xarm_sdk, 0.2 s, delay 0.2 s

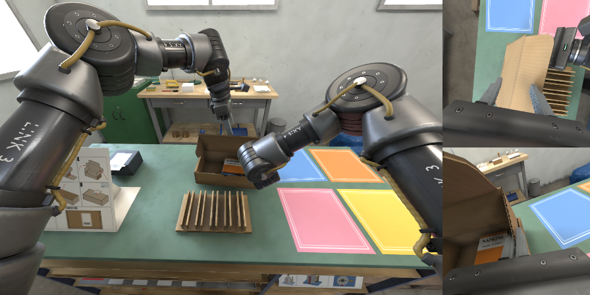R 620 -91 133, 87 -4 -48, -6 -100 -3, 2. L 644 26 266, 7 -27 -96, -100 2 -8, 58. Base. Head 6 38. Camera 135 9 561, 78 8 -62, 10 -99 0
right.set_servo_cartesian([619.9, -91.1, 133.2, -176.2, -60.9, -7.0])
right.set_gripper_position(16)
left.set_servo_cartesian([643.8, 26.4, 265.8, -175.4, -15.8, -92.1])
left.set_gripper_position(445)
base.move(0.0, 0.0, 0.0)
head.move(6.0, 38.1)

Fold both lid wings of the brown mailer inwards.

right.set_servo_cartesian([621.4, -91.7, 132.1, -176.2, -60.1, -7.5])
right.set_gripper_position(0)
left.set_servo_cartesian([633.3, 27.2, 214.2, -175.9, -15.9, -92.5])
left.set_gripper_position(407)
base.move(-0.1, 0.0, 0.0)
